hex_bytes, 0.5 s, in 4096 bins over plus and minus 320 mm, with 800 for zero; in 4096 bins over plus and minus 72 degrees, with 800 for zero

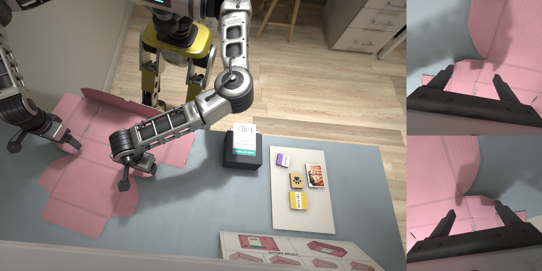R -421 723 279, 4 100 -1, -95 4 31, 90. L -168 722 197, -4 100 2, -95 -5 31, 90. Base. Camera 1586, 5 92 39, 100 -5 0

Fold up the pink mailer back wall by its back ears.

8017E687E7EF7F77F62F68018188828077FE7FC2D7800800800
